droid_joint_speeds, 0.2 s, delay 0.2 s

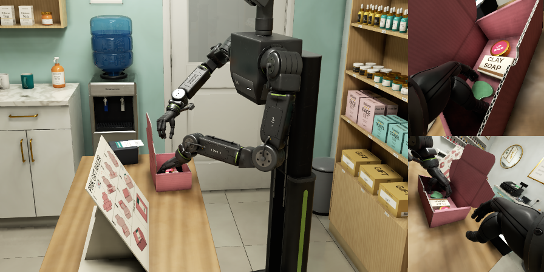R joints -47 75 4 115 132 -14 -66, 345 -301 116, 9 36 -93, 84 47 27, 29, tips 13 19 104, 20 60 105, 5 60 105, -8 33 56, -18 33 50. L joints 6 8 -48 97 1 -59 14, 392 -53 16, 1 0 -100, -81 59 0, 60, tips 12 -3 104, 20 -75 106, 6 -75 105, -8 -34 55, -18 -33 50. Torso joints 888. Base. Camera 801 1561 768, -30 -90 -32, -95 31 1

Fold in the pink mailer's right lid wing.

[0.74, 0.00, -0.71, -0.18, 0.12, 0.15, 0.61, 0.65, 0.000, 0.000, 0.000, 0.000, 0.000, 0.000, 0.000, 0.000, 0.000, 0.000, 0.000, 0.000, 0.000, 0.000, 0.005, 0.00, 0.00, 0.00, 0.00, 0.00, 0.00, 0.00, 0.26, 0.000, 0.000, 0.000, 0.000, 0.000, 0.000, 0.000, 0.000, 0.000, 0.000, 0.000, 0.000, 0.000, 0.000, 0.000, 0.000, 0.000, 0.000, 0.00]
